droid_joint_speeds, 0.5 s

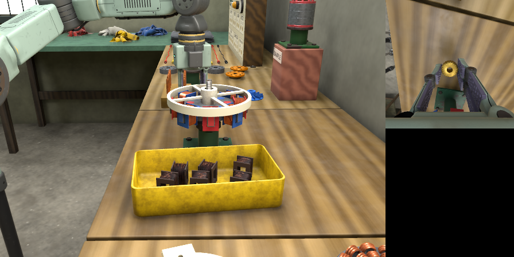R joints -92 105 82 108 73 92 -126, 605 272 60, 1 0 -100, 95 32 1, 34. Torso joints 561. Base. Camera 708 -534 328, -12 92 -38, 99 12 -1

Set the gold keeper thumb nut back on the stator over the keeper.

[0.21, 0.24, -0.34, -0.25, -0.29, 0.35, -0.07, 0.80, -0.002, 0.000, 0.000, 0.000]
